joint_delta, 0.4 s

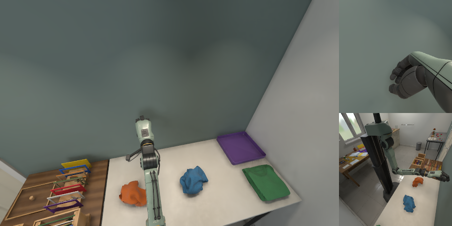R joints 13 3 116 6 -24 -5, 707 -108 338, 84 -15 -52, 52 -9 85, 11, tips 19 41 149, 31 71 150, 8 71 150, -13 48 80. Torso joints 709. Base. Head -23 39. Camera 108 -34 901, 71 -30 -63, -39 -92 0

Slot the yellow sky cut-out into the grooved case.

R500500499502500498499t500500500i500500500m500500500r500500500 B504500607
